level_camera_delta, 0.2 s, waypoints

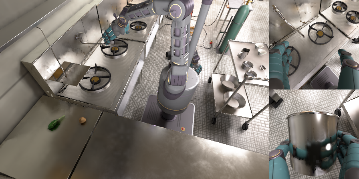R 824 1583 1652, 22 90 37, 81 5 -59, 177, tips 0 -107 233, 37 100 235, 0 98 235, -37 94 235. L -189 799 1304, -32 79 52, 85 0 52, 202, tips 0 120 231, 37 -117 235, 0 -117 235, -37 -117 235. Camera 1995, -2 78 63, 100 2 0

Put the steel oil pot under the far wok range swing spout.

R480446523503488499486t500532504i500482502m500484502r500487502 L500500500500500500500t500500500i500500500m500500500r500500500
